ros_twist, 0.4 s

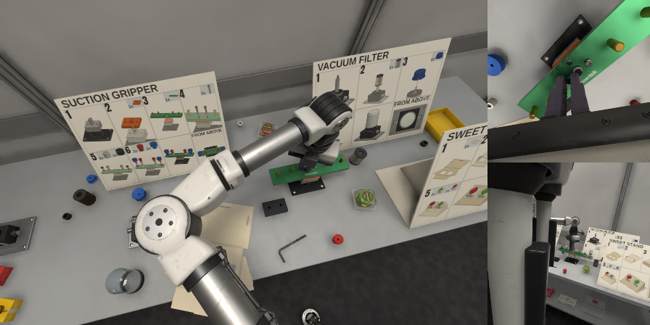R 586 -319 100, 0 0 -100, -83 -56 0, 8. Base. Camera 445 -16 655, 41 -27 -87, -60 -80 -4

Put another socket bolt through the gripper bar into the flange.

twist: {linear: {x: 0.000, y: 0.000, z: 0.000}, angular: {x: 0.01, y: 0.02, z: -0.86}}
gripper: {position: 0.023}
cmd_vel: {linear: {x: 0.000, y: 0.000}, angular: {z: 0.000}}
